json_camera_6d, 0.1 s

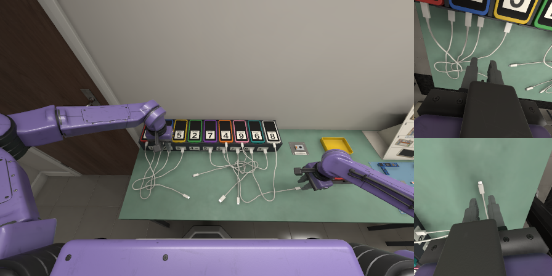R 420 201 673, 0 58 82, 15 81 -57, 21. L -183 42 684, 0 58 81, 100 1 -1, 22. Base. Head 0 55. Camera 1537, 0 -57 -82
{"right": {"position": [0.420, 0.201, 0.673], "rotation": [0.989, -0.120, 0.083, 0.146, 0.808, -0.571], "gripper": 0.021}, "left": {"position": [-0.183, 0.042, 0.684], "rotation": [0.012, -0.812, 0.583, 1.000, 0.010, -0.007], "gripper": 0.022}, "base": [0.000, 0.000, 0.000], "head": [0.000, 0.961]}

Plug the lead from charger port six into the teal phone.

{"right": {"position": [0.419, 0.217, 0.700], "rotation": [0.989, -0.121, 0.083, 0.147, 0.808, -0.571], "gripper": 0.021}, "left": {"position": [-0.183, 0.042, 0.685], "rotation": [0.012, -0.812, 0.583, 1.000, 0.010, -0.007], "gripper": 0.022}, "base": [0.000, 0.000, 0.000], "head": [0.000, 0.961]}
